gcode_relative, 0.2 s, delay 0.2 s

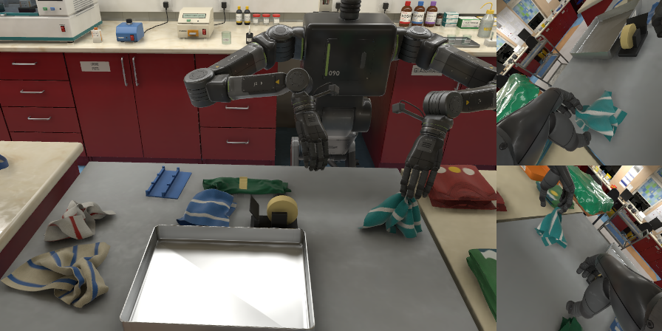R 413 -124 928, 0 0 -100, 94 34 0, 58, tips 15 10 124, 21 83 125, 4 83 125, -12 84 122, -28 86 109. L 533 111 921, 0 -1 -100, -86 50 0, 46, tips 15 -17 124, 21 -77 126, 4 -78 125, -13 -75 122, -27 -79 109. Base. Camera 1460 -261 1520, -86 -4 -51, -5 100 0

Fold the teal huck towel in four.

T1 G91 G1 X0.0 Y0.0 Z0.0 A0.0 B0.0 C0.0 S57.9
T2 G91 G1 X2.3 Y-0.8 Z-0.1 A0.0 B0.0 C0.0 S29.7
T2 M100 (thumb) 0.0 -1.8 0.0
T2 M100 (index) 0.0 4.4 0.0
T2 M100 (middle) 0.0 4.3 0.0
T2 M100 (ring) 0.0 2.9 0.0
T2 M100 (little) -0.1 3.2 0.1
